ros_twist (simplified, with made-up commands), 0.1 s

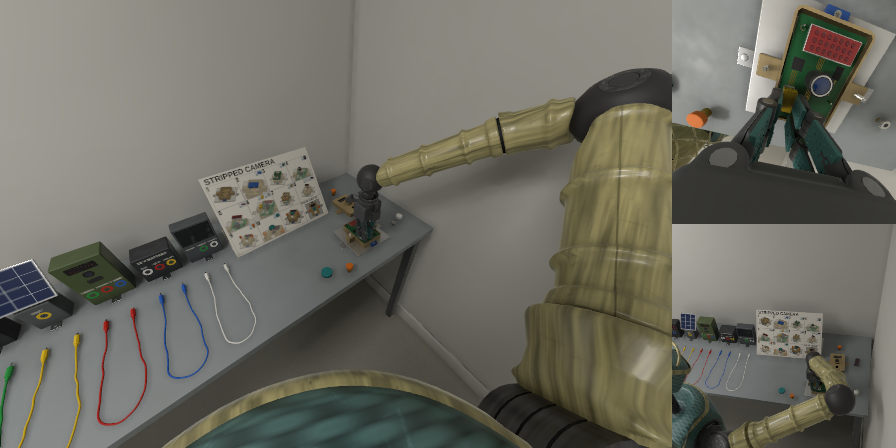R 691 -270 65, 0 0 -100, 38 -92 0, 15. Base. Head -14 42. Camera 132 -21 652, 72 -18 -67, -24 -97 0

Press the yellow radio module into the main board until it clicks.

twist: {linear: {x: 0.004, y: -0.001, z: -0.022}, angular: {x: 0.00, y: 0.00, z: 0.00}}
gripper: {position: 0.007}
cmd_vel: {linear: {x: 0.000, y: 0.000}, angular: {z: 0.00}}
head: {pan: 0.00, tilt: 0.00}
